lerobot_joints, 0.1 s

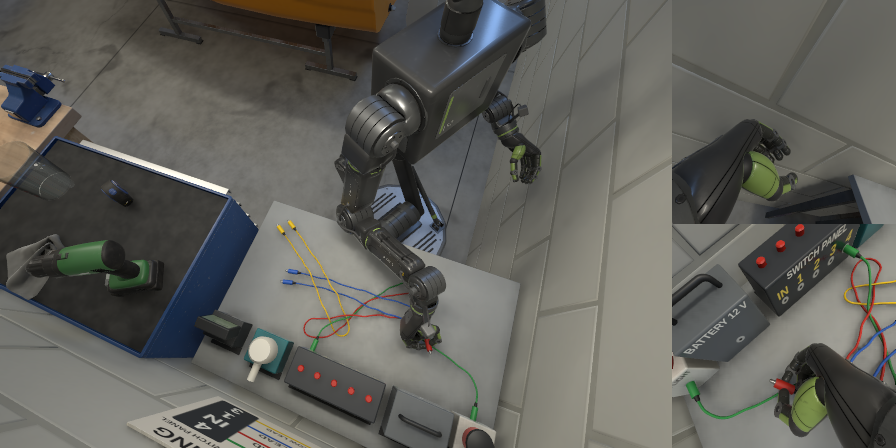R joints -1 13 8 115 -4 -91 130, 442 -364 51, 74 16 -66, -34 -75 -56, 2, tips 16 34 106, 19 57 108, 7 45 63, -11 43 55, -22 42 51. L joints -55 14 -2 137 -9 -20 100, 274 185 80, 61 -66 -45, -66 -73 18, 27, tips 15 -26 124, 21 -68 126, 4 -68 126, -12 -68 122, -28 -71 109. Torso joints 474. Base. Camera 345 -519 954, -34 19 -92, 62 78 -7
{"right_j1.pos": -1.3, "right_j2.pos": 12.8, "right_j3.pos": 8.2, "right_j4.pos": 115.5, "right_j5.pos": -4.3, "right_j6.pos": -90.6, "right_j7.pos": 130.5, "right_grip.pos": 2, "right_thumb_x.pos": 15.8, "right_thumb_y.pos": 34.4, "right_thumb_z.pos": 106.1, "right_index_x.pos": 18.6, "right_index_y.pos": 57.0, "right_index_z.pos": 108.3, "right_middle_x.pos": 6.6, "right_middle_y.pos": 44.8, "right_middle_z.pos": 62.7, "right_ring_x.pos": -10.6, "right_ring_y.pos": 43.1, "right_ring_z.pos": 55.5, "right_little_x.pos": -21.9, "right_little_y.pos": 41.9, "right_little_z.pos": 50.8, "left_j1.pos": -54.7, "left_j2.pos": 13.8, "left_j3.pos": -1.9, "left_j4.pos": 136.8, "left_j5.pos": -9.1, "left_j6.pos": -19.9, "left_j7.pos": 99.7, "left_grip.pos": 28, "left_thumb_x.pos": 15.0, "left_thumb_y.pos": -26.0, "left_thumb_z.pos": 124.3, "left_index_x.pos": 21.0, "left_index_y.pos": -67.8, "left_index_z.pos": 125.6, "left_middle_x.pos": 4.1, "left_middle_y.pos": -67.8, "left_middle_z.pos": 125.6, "left_ring_x.pos": -12.4, "left_ring_y.pos": -68.2, "left_ring_z.pos": 121.7, "left_little_x.pos": -27.6, "left_little_y.pos": -70.6, "left_little_z.pos": 109.2, "t1.pos": 474.3, "forward.pos": 0.0, "left.pos": 0.0, "turn_left.pos": 0.0}

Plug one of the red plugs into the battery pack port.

{"right_j1.pos": 3.2, "right_j2.pos": 13.2, "right_j3.pos": 7.8, "right_j4.pos": 110.9, "right_j5.pos": -4.0, "right_j6.pos": -94.4, "right_j7.pos": 138.3, "right_grip.pos": 0, "right_thumb_x.pos": 18.5, "right_thumb_y.pos": 43.4, "right_thumb_z.pos": 101.4, "right_index_x.pos": 20.4, "right_index_y.pos": 47.2, "right_index_z.pos": 102.7, "right_middle_x.pos": 6.6, "right_middle_y.pos": 44.8, "right_middle_z.pos": 62.8, "right_ring_x.pos": -9.9, "right_ring_y.pos": 42.6, "right_ring_z.pos": 55.7, "right_little_x.pos": -21.3, "right_little_y.pos": 41.9, "right_little_z.pos": 51.1, "left_j1.pos": -54.7, "left_j2.pos": 13.8, "left_j3.pos": -1.9, "left_j4.pos": 136.8, "left_j5.pos": -9.1, "left_j6.pos": -19.9, "left_j7.pos": 99.7, "left_grip.pos": 28, "left_thumb_x.pos": 15.1, "left_thumb_y.pos": -25.7, "left_thumb_z.pos": 124.4, "left_index_x.pos": 20.9, "left_index_y.pos": -68.6, "left_index_z.pos": 125.4, "left_middle_x.pos": 4.1, "left_middle_y.pos": -67.2, "left_middle_z.pos": 125.1, "left_ring_x.pos": -12.5, "left_ring_y.pos": -68.2, "left_ring_z.pos": 121.7, "left_little_x.pos": -27.4, "left_little_y.pos": -70.0, "left_little_z.pos": 109.2, "t1.pos": 474.6, "forward.pos": 0.0, "left.pos": 0.0, "turn_left.pos": 0.0}
